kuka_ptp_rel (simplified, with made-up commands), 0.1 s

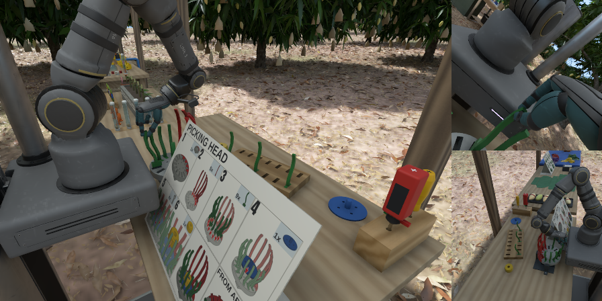R joints 18 25 44 124 10 88 -152, 205 120 202, -33 1 -95, -95 2 33, 0, tips 14 29 104, 14 45 106, 5 38 53. Torso joints 591. Base. Camera 89 -560 479, 44 77 -46, 87 -49 0

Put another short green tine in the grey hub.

PTP_REL {A1 -0.17, A2 0.32, A3 -0.07, A4 -0.09, A5 -0.27, A6 -0.13, A7 0.03}
